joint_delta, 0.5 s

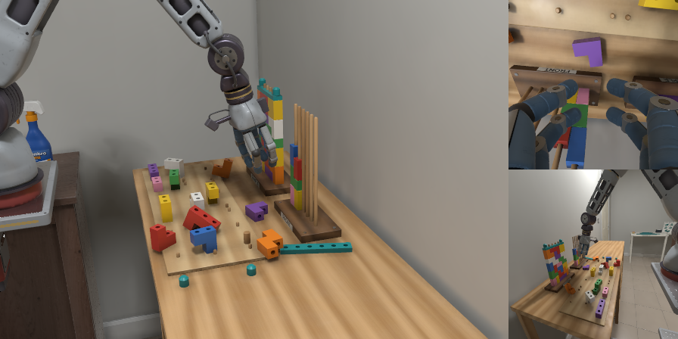R joints 10 29 114 5 23 -111, 817 -89 968, 26 -1 -97, -10 99 -4, 31, tips 18 -24 147, 18 23 147, -18 23 147, -18 -22 147. Torso joints 453. Camera 498 -1220 1386, 24 91 -35, 96 -27 -4

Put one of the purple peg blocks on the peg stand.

R357461599362485516513t500494500i500507500m500507500r500492500
